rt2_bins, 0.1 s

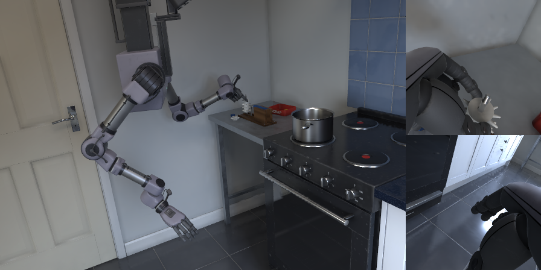R 116 -285 597, 31 9 -95, 66 -74 15, 96, tips 15 -12 123, 26 105 124, 5 106 125, -16 106 122, -40 102 103. L 513 505 962, 69 5 -72, 19 -97 12, 19, tips 15 -22 125, 22 -67 126, 5 -44 67, -12 -41 59, -27 -39 53. Camera 246 -1554 1476, -1 94 -33, 99 -3 -10

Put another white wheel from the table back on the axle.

0 128 128 128 128 128 128 0 128 128 128 128 128 128 128 128 128 128 128 128 128 128 128 125 128 133 128 128 128 183 128 131 128 129 123 128 128 128 130 128 129 130 128 129 130
